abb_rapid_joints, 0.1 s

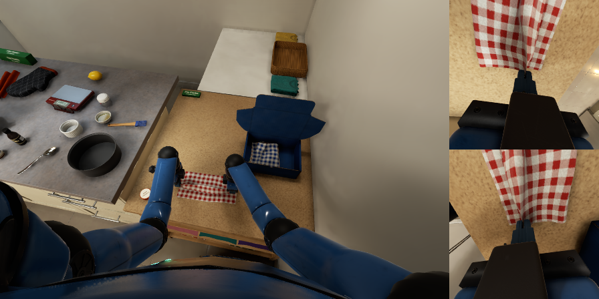R joints -29 21 59 3 -85 -60, 466 14 54, -10 0 -100, 100 -1 -10, 2. L joints 9 11 73 -1 -90 -99, 469 282 55, -10 0 -99, -99 0 10, 2. Torso joints 831. Base. Head 7 56. Camera 101 9 945, 55 7 -83, 12 -99 0
T_ROB_R: MoveAbsJ [-29.4,20.6,59.1,2.6,-84.6,-60.4], vmax, fine, tool0;
T_ROB_R: g_MoveTo 2.3;
T_ROB_L: MoveAbsJ [9.0,10.8,73.4,-1.2,-90.0,-99.3], vmax, fine, tool0;
T_ROB_L: g_MoveTo 1.9;
Set_torso [831.5];
Set_base [0.0,0.0,0.0];
Set_head [6.8,56.1];

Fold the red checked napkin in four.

T_ROB_R: MoveAbsJ [-29.4,20.8,58.6,2.7,-84.3,-60.4], vmax, fine, tool0;
T_ROB_R: g_MoveTo 5.2;
T_ROB_L: MoveAbsJ [9.1,10.8,73.2,-1.2,-89.8,-99.3], vmax, fine, tool0;
T_ROB_L: g_MoveTo 0.0;
